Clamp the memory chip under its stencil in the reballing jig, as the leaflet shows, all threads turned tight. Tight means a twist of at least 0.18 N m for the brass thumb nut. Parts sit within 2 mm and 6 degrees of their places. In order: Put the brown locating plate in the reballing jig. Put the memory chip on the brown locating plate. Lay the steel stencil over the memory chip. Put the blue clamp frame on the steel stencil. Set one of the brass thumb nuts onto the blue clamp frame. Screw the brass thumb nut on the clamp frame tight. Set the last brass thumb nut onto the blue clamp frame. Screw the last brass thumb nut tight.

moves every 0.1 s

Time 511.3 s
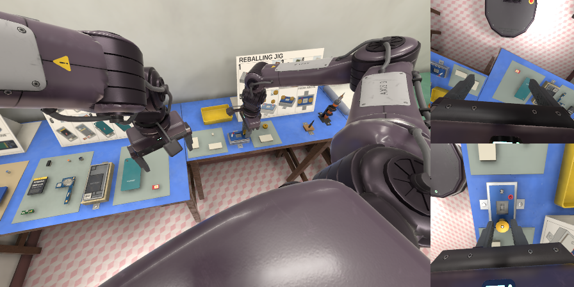C556 R536658367500600500469500595033e584550325 L470601302500600500415500448110e438489241

R499498499500487500500
R500498499500496500500
hold
hold
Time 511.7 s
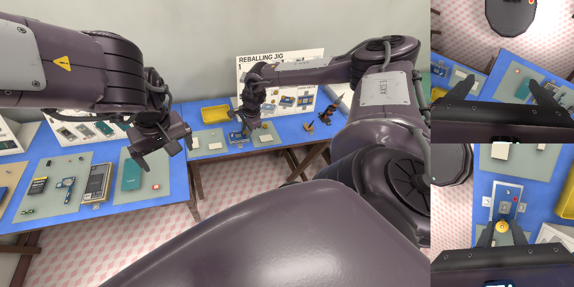C556 R536657367500600500458500591033e584550325 L470601302500600500415500448110e438489241

R500499498500501500481
R500499498500502500500
R500499498500504500500
R500499499500510500500e496497502
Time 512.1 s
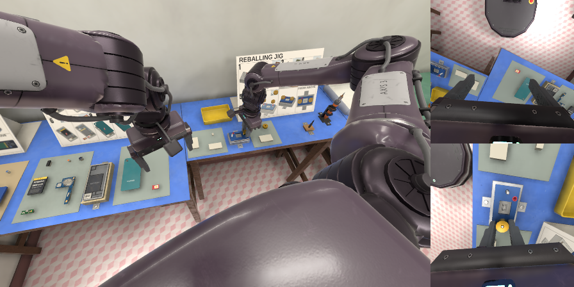C556 R536657367500600500460500592025e584550325 L470601302500600500415500448110e438489241

R500499498500529500500
R500499498500548500500
R500499498500556500500
R500499498500558499500
